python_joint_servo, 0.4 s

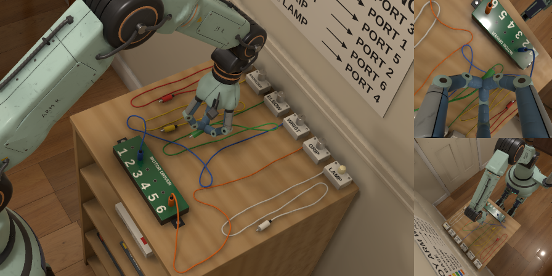R joints -5 36 88 -4 63 -97, 473 35 118, -26 -7 -96, -25 97 0, 1, tips 0 -9 133, 6 3 130, -7 6 133. Torso joints 264. Base. Camera -89 -635 1249, 39 46 -80, 84 -53 11
arm.servo_j([-0.092, 0.637, 1.534, -0.061, 1.098, -1.697])
arm.gripper.move(0.001)
arm.move_thumb(0.000, -0.009, 0.133)
arm.move_index(0.006, 0.003, 0.130)
arm.move_middle(-0.007, 0.006, 0.133)
torso.move(0.264)
base.move(0.000, 0.000, 0.000)

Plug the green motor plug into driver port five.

arm.servo_j([-0.125, 0.399, 1.895, -0.237, 0.778, -1.364])
arm.gripper.move(0.000)
arm.move_thumb(0.000, -0.003, 0.129)
arm.move_index(0.002, 0.002, 0.128)
arm.move_middle(0.000, 0.000, 0.127)
